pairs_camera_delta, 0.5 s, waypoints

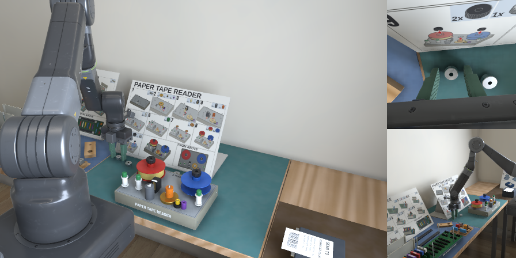R -291 104 1214, -3 90 43, 91 20 -36, 39. Base. Camera 1389, 4 -90 -43

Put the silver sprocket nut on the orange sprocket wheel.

position x=+0 y=-11 z=-5 rotation rx=+0.2 ry=+0.0 rz=+0.0 grip=-39 | base forward=+0 left=+0 turn_left=+0.0
